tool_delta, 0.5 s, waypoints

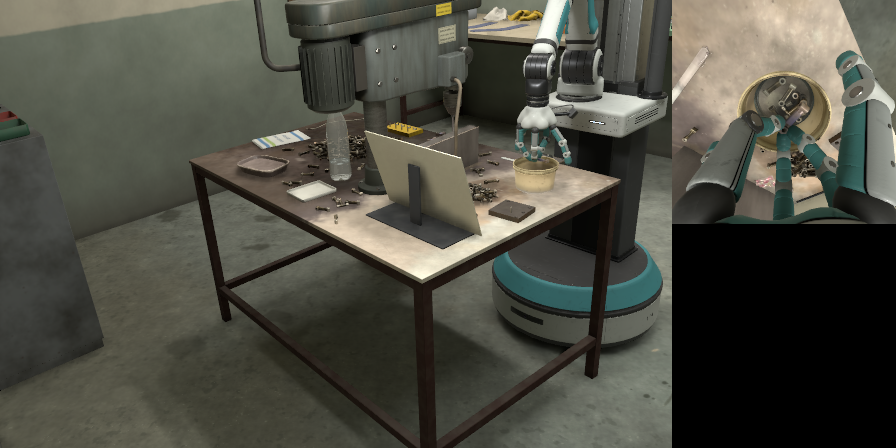R 515 631 1698, 0 100 0, -83 0 -56, 6, tips 0 -11 146, 89 -29 145, 6 9 146, -7 9 146, -89 -29 145. Base. Camera 728, -4 42 91, 100 9 0

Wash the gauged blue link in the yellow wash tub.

R500500500500500500494t499513492i500500500m493491494r507490493l500500500 B500500500
